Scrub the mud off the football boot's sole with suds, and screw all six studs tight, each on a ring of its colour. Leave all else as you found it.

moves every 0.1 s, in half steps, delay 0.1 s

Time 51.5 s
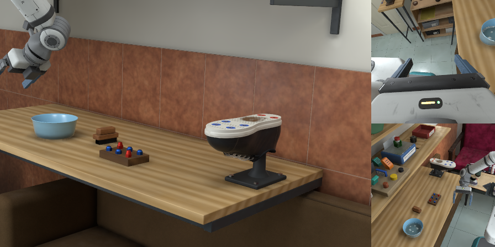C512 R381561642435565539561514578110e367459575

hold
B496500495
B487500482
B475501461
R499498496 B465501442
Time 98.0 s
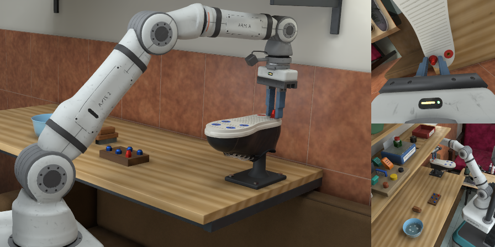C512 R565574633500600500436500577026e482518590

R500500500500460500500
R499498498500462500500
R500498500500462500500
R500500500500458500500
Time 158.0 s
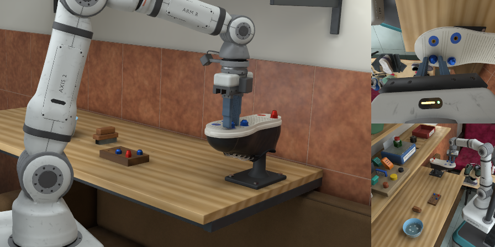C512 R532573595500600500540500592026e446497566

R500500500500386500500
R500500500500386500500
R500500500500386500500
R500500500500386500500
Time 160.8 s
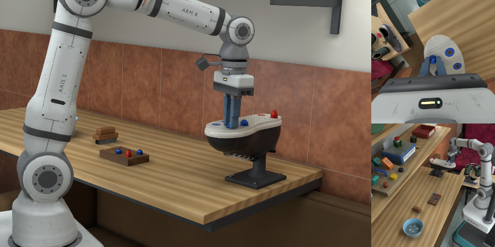C512 R532574595500600500472500596016e445497566

R500500500500614500500
R500500500500614500500
R500500500500614500500
R500500500500614500500
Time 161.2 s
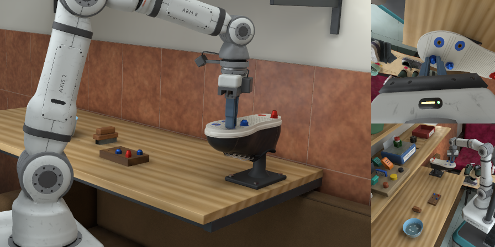C512 R532574596500600500552500586016e445497566

R500500500500614500500
R500500500500614500500
R500500500500614500500
R500500500501614502500
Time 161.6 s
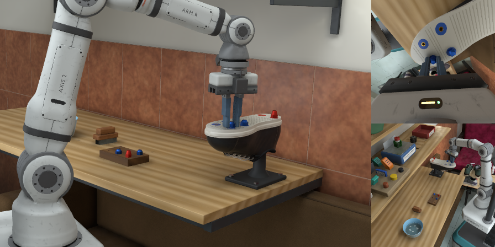C512 R532574596501600500598499520016e445497566

R500500500501614502500
R500500500500614500500
R500500500498610501500
R500500500498596501500
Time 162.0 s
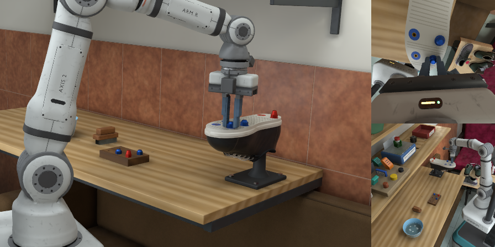C512 R532574596500600500581500442016e446497566

R500500500500574500500
R500500500500542500500
R500500500500516500500
hold
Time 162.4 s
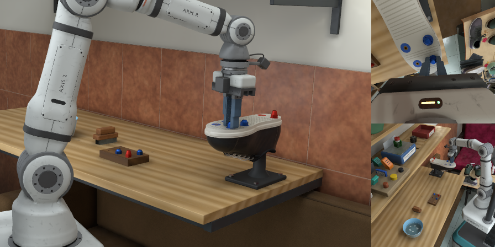C512 R532574596500600500556500417016e446497566

hold
R500500500500484500510
R500500500500462500500
R500500500500430500500
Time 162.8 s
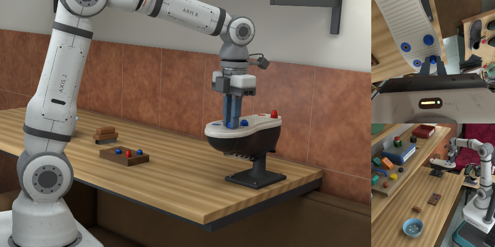C512 R532574596500600500566500425018e446497566

R500500500500402500500
R500500500500388500500
R500498500500386500500
R500498500500386500500
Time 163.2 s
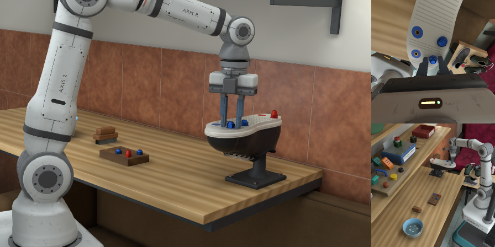C512 R532574596500600500600500491026e446497566

R500500500500386500500
R500500500500386500500
R499500498501386502500
R499500498501384502500
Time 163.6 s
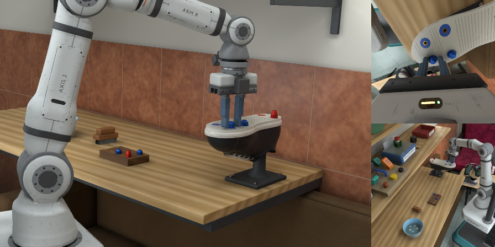C512 R532574595500600500574500567026e446497566

R500500500500384500500
R500500500502386499500
R500498500502386499500
R500500500500386500500
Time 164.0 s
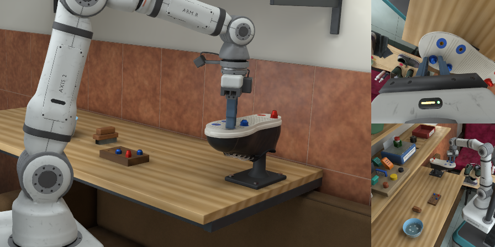C512 R532574595500600501499499600026e446497566

R500500500500386500500
R500500500500386500500
R500500500500386500500
R500500500500384500500
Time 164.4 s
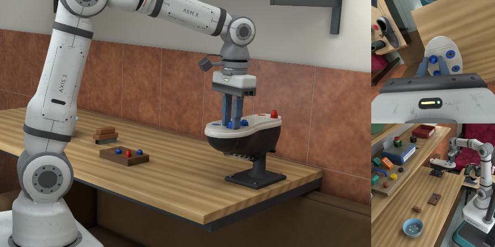C512 R532574595500600500426500567026e446497566

R500500500500384500500
R500498500500386500500
R498498501502386499500
R500500500502386499500
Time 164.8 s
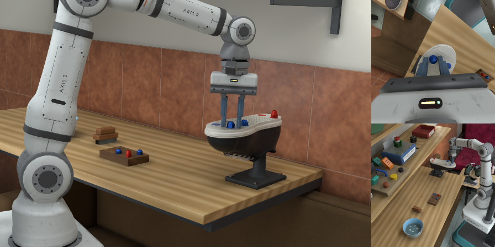C512 R532574596500600500401500489026e446497566

R499500498500386500500
R500500500499386498500
R500500500500392500474
R500500500500422500500
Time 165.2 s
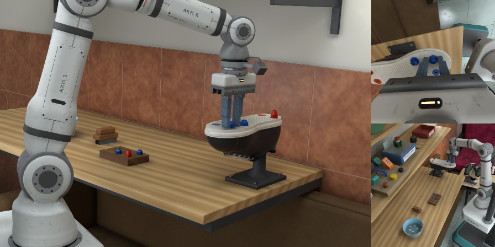C512 R532574595500600500440500420024e446497566

hold
R500500500500530500500
R500500500500584500500
R500500500500608500500
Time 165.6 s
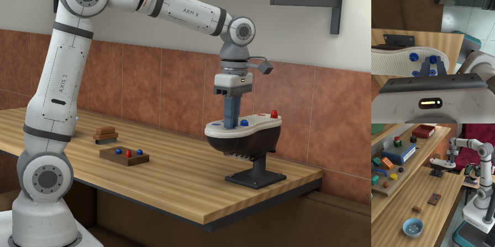C512 R532574595500600500430500429016e446497566

R500500500500614500500
R500500500500614500500
R500500500500614500500
R500500500500614500500
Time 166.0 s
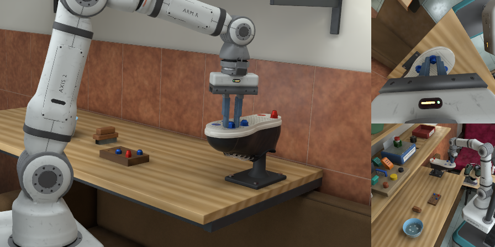C512 R532574595500600500400500503016e446497566

R500500500500614500500
R500500500500614500500
R500500500500614500500
R500500500498614501500
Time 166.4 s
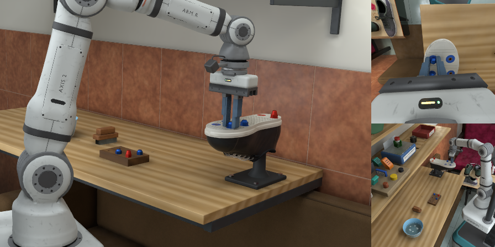C512 R532574595500600500435500576016e445497566

R500500500500614500500
R500500500500614500500
R500500500500614500500
R500500500500614500500
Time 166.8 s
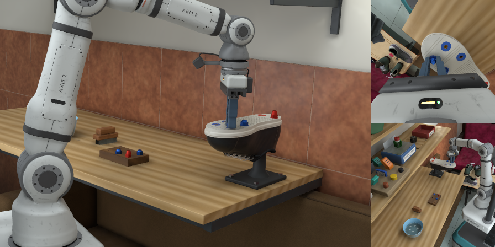C512 R532574595500600500512500599016e445497566

R500500500500614500500
R500500500500614500500
R500500500500614500500
R500500500500614500500
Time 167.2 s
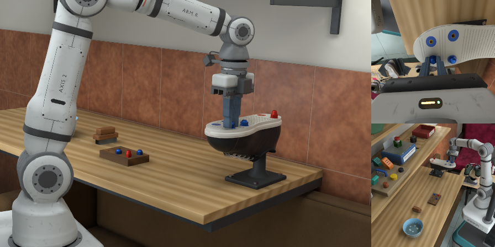C512 R532574596500600500582500558016e445497566

R500500500500614500500
R500500500500614500500
R500500500500614500500
R500500500500614500500
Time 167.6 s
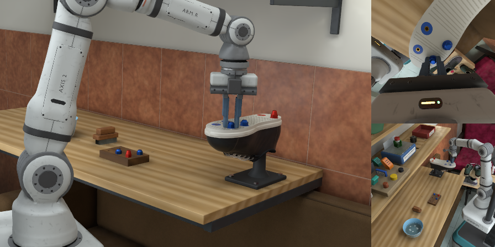C512 R532574596500600500598500479016e445497566

R500500500501612502500
R500500500501596502500
R500500500500574500500
R500500500500542500500
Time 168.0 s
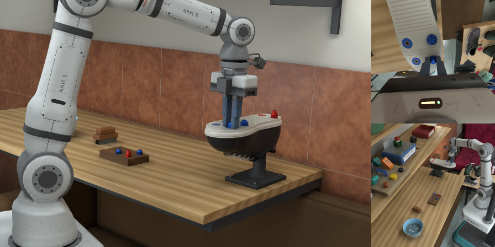C512 R532574596500600500562500421016e446497566

R500500500500516500500
hold
hold
R500500500500484500510
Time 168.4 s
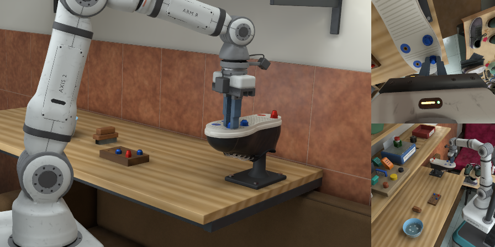C512 R532574596500600500556500417016e446497566

R500500500500462500500
R500500500500430500500
R500498500500402500500
R500498500500388500500
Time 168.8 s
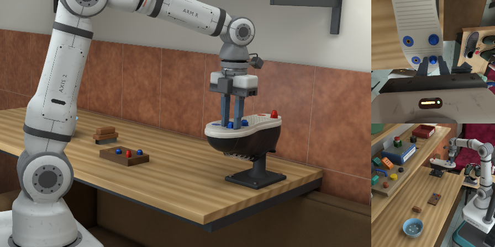C512 R532574596500600500587500451026e446497566

R500500500500386500500
R499500498500386500500
R499500498500386500500
R500500500500386500500
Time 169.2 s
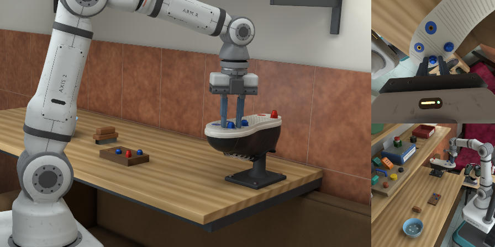C512 R532574595500600500595500532026e446497566

R500500500500386500500
R500500500500384500500
R500498500500384500500
R500500500501386502500
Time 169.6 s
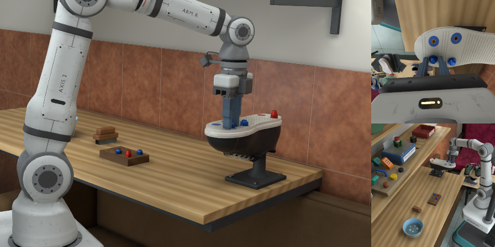C512 R532574595501600500540500592026e445497566

R500500500501386502500
R500500500500386500500
R500498500502386499500
R500500500500386500500
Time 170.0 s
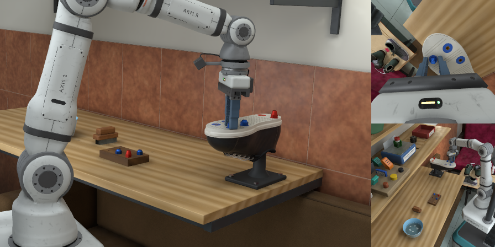C512 R532574596500600500459500591026e446497566

R500500500500386500500
R498500501500384500500
R500498500500384500500
R500500500500386500500
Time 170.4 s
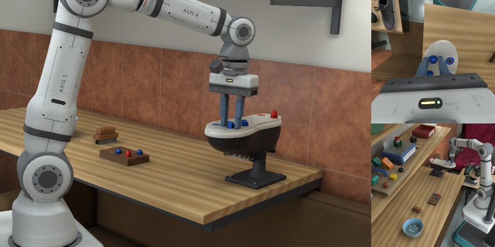C512 R532574595500600500405500530026e446497566

R500500500502386499500
R499500498502386499500
R499498498500386500500
R500500500500386500500
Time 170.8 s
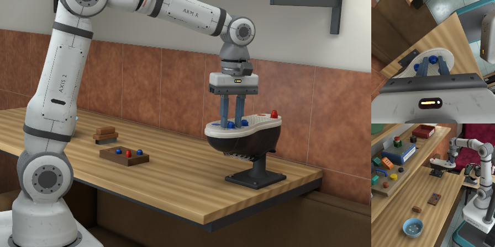C512 R532574595500600500413500450026e446497566

R501500502500392500474
R500500500500422500500
hold
R500500500500528500500
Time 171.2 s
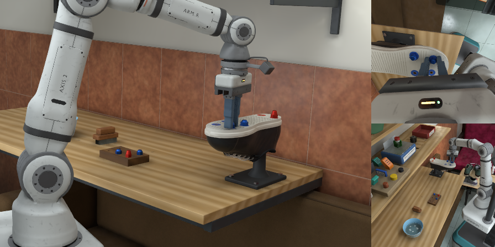C512 R532574595499600500452499412016e446497566

R500500500500578500500
R500500500500604500500
R500500500500608500500
R500500500500608500500
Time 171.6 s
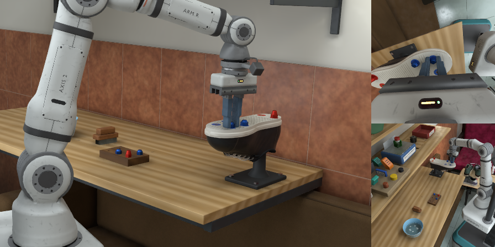C512 R532574595500600500409500460016e446497566

R500500500500608500500
R500500500498610501500
R500500500498610501500
R500500500500608500500
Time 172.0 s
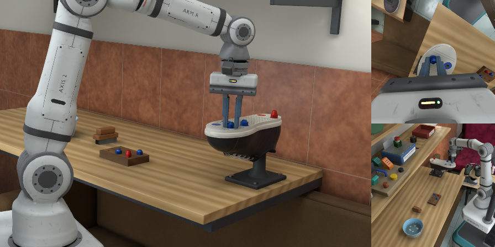C512 R532574595500600500407500537016e446497566

R500500500500608500500
R500500500500608500500
R500500500500608500500
R500500500500610500500
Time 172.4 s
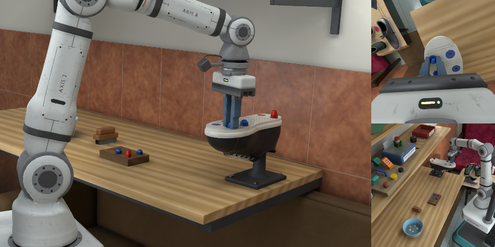C512 R532574595500600500460500592016e445497566

R500500500500610500500
R500500500500608500500
R500500500498608501500
R500500500498608501500
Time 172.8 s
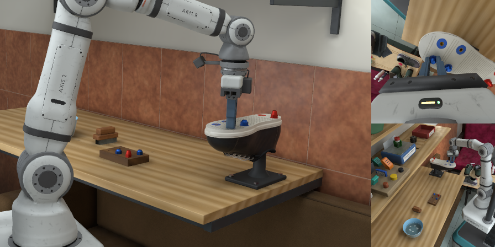C512 R532574596500600500538500593016e445497566

R500500500500606500500
R500500500500592500500
R500500500500574500500
R500500500500564500500
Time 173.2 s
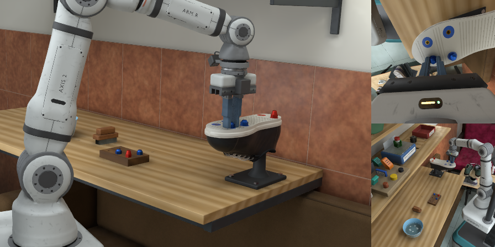C512 R532574596500600500587500549016e446497566

R500500500500556500500
R500500500500534500500
hold
hold
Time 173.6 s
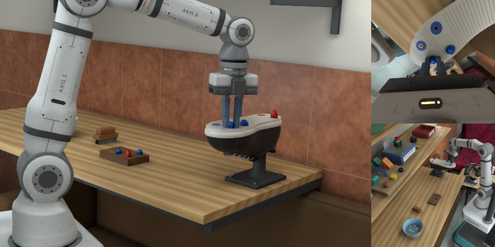C512 R532574596500600500597500526016e446497566

R500500500500524500500
R500500500500548500500
R500500500500558500500
R500500500500556500500
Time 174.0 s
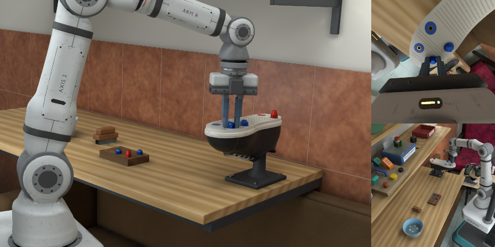C512 R532574596500600500600500500018e446497566

R500500500500544500500
R499500498500530500500
R499500498500520500500
R500500500500518500500
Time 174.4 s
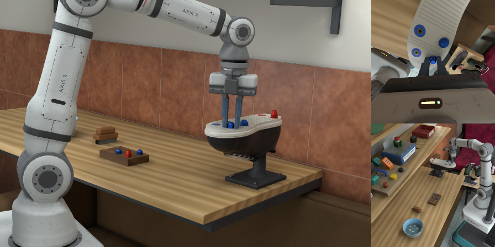C512 R532574595500600500597500476018e446497566

R500500500500520500500
R500500500500522500500
R500500500500534500500
R500500500500548500500
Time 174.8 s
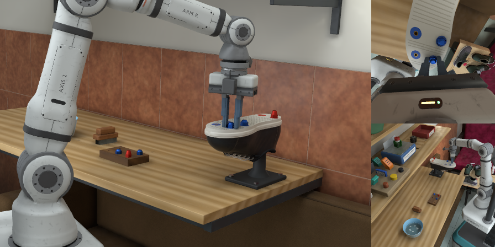C512 R532574595500600500591500459018e446497566

R500500500500554500500
R500500500500556500500
R500500500500556500500
R500500500500552500500
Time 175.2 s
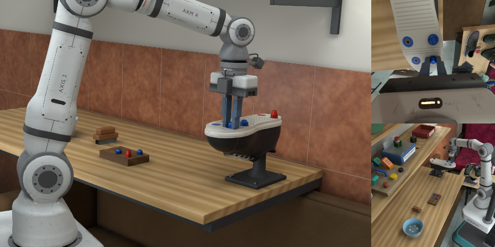C512 R532574596500600500568500427016e446497566

R500500500500534500500
hold
R500500500500504500500
hold
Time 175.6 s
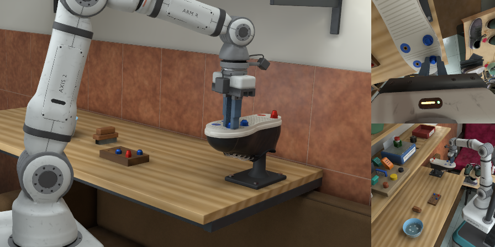C512 R532574596500600500557500418017e446497566

R500500500500502500512
hold
R500496500500498500500
R500478500502488493500
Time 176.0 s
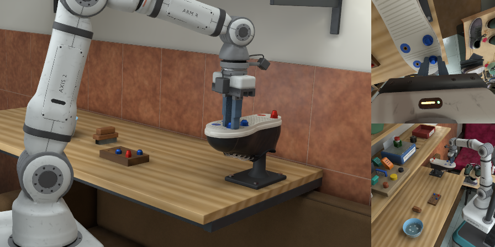C512 R532574596500600500557500418029e446497566

R499460504504478486500
R489460516508476479500
R478474530510478473500
R466486539511478469500
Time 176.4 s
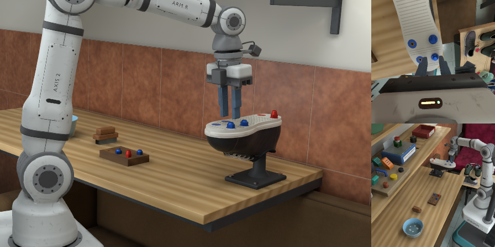C512 R530567599514599505569494428029e436495563

R463494542513478468500
R462498544513480468500
R462498544513480470500
R462498544513478470500
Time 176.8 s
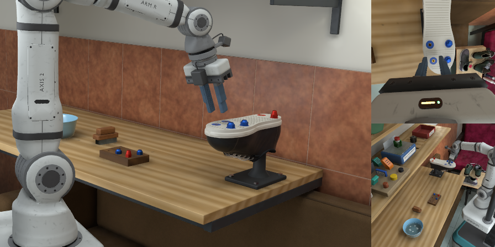C512 R522566608535592517577483438029e421495556

R461500542512476473500
R459502543508474474500
R459504543505470477500
R459510541501466483500
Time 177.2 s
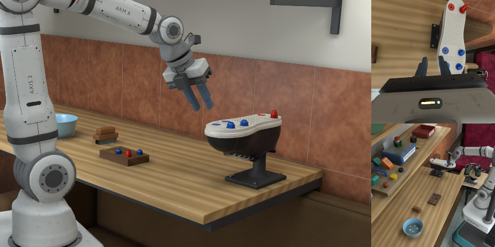C512 R514567618547583531583470452029e411496549

R459514541496466487500
R457516542492466490500
R456518540489464491500
R458522537489464491500
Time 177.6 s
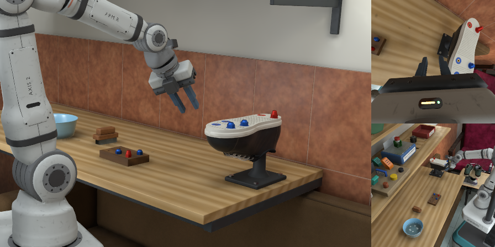C512 R505570626545581538589461476029e411497546

R458524537491464492500
R458524537491466492500
R458524537491466491500
R458524539491464491500
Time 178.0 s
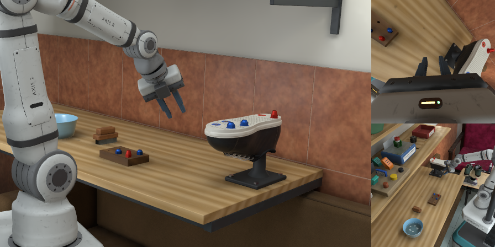C512 R496575634541581543589454503029e413497545

R458524537491464491500
R458524537492464490500
R458524537492464490500
R457524535489466491500
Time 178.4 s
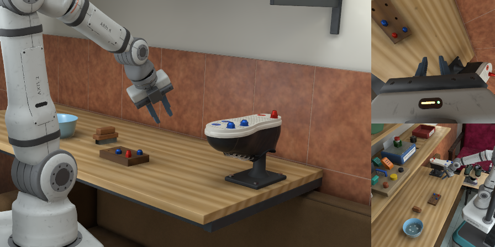C512 R488580642535581547581448529029e416496546

R455526536485466494500
R454526534481468500500
R456528533475472506500
R456526532472476511500
